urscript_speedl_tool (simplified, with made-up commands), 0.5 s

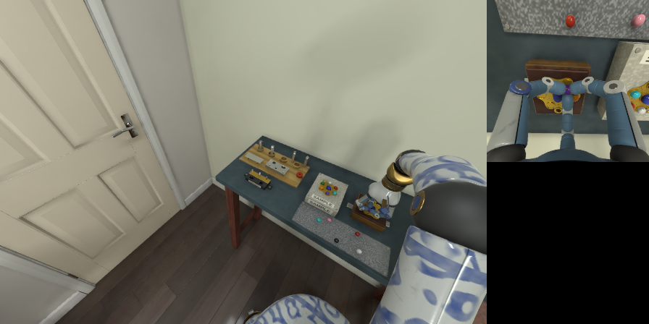R 481 591 357, -1 100 0, -44 0 90, 9, tips 0 -12 132, 11 6 133, -11 6 132. Base. Camera 647, 0 69 73, 100 0 0

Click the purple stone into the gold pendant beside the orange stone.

speedl(in_tool([-0.002, 0.000, 0.004, 0.00, -0.01, 0.01]), a=5)
rq_move(255)
set_thumb([0.000, 0.004, -0.004])
set_index([-0.006, -0.004, -0.006])
set_middle([0.004, -0.002, -0.006])
set_base([0.000, 0.000, 0.000])
